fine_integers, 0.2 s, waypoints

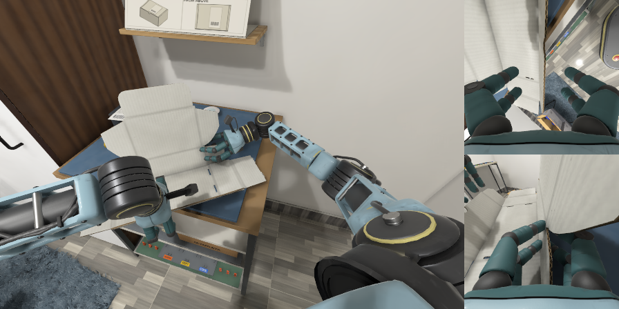R 569 -230 65, 25 92 -30, 95 -29 -9, 0, tips 19 0 128, 19 12 130, -19 8 129, -19 -4 130. L 421 -38 89, 40 -9 -91, -89 20 -41, 65, tips 19 41 124, 19 -41 124, -19 -40 124, -19 41 125. Base. Head -33 43. Camera 121 -45 505, 61 -40 -68, -54 -84 0
56870,-22992,6494,-16935,-11707,-11475,0,1869,48,12823,1857,1249,12968,-1857,806,12924,-1857,-440,12971,42142,-3822,8916,-17699,22252,-4780,6487,1855,4053,12449,1857,-4054,12447,-1857,-4049,12449,-1857,4056,12481,0,0,0,-5749,7523

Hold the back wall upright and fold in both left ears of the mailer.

56737,-23059,5851,-17158,-11851,-11144,0,1772,2055,11517,1857,-2578,10159,-1857,-2689,10125,-1857,3261,9768,43058,-3381,9688,-17781,22187,-4699,6376,1857,4065,12383,1857,-4090,12455,-1857,-4084,12457,-1857,3997,12481,-6,-10,1,-5713,7524
